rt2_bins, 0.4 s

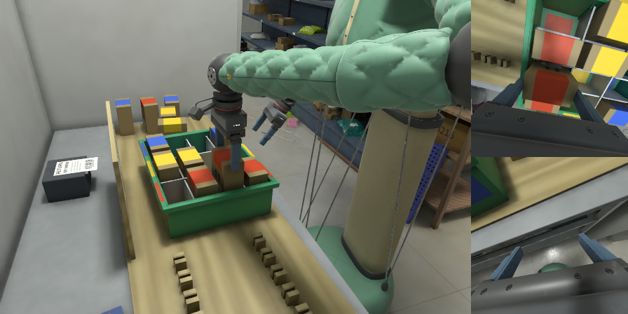R 382 -97 38, 57 0 -82, 0 -100 0, 110. L 566 288 180, 0 1 -100, 21 -98 -1, 94. Base. Camera 681 1011 597, -16 -85 -50, -98 17 2

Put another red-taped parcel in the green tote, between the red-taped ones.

0 128 128 128 128 128 128 0 128 129 97 128 128 128 52 128 128 128
